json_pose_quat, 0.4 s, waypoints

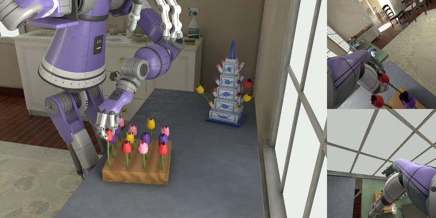R 538 -430 526, 0 0 -100, 97 -26 0, 96, tips 15 -12 123, 21 106 124, 4 106 125, -13 107 122. L 288 -277 167, 0 -18 -98, 0 98 -18, 24, tips 15 -27 124, 24 -66 125, 6 -66 125, -10 -40 64. Base. Camera 836 -944 622, -43 81 -40, 88 47 1
{"right": {"position": [0.538, -0.430, 0.526], "rotation": [0.002, 0.793, 0.609, 0.000], "gripper": 0.096, "thumb": [0.015, -0.012, 0.123], "index": [0.021, 0.106, 0.124], "middle": [0.004, 0.106, 0.125], "ring": [-0.013, 0.107, 0.122]}, "left": {"position": [0.288, -0.277, 0.167], "rotation": [0.002, 0.000, 0.996, -0.089], "gripper": 0.024, "thumb": [0.015, -0.027, 0.124], "index": [0.024, -0.066, 0.125], "middle": [0.006, -0.066, 0.125], "ring": [-0.010, -0.040, 0.064]}, "base": [0.000, 0.000, 0.000]}

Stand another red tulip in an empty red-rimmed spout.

{"left": {"position": [0.290, -0.263, 0.243], "rotation": [0.005, 0.007, 0.997, -0.078], "gripper": 0.021, "thumb": [0.015, -0.029, 0.124], "middle": [0.006, -0.065, 0.125]}}
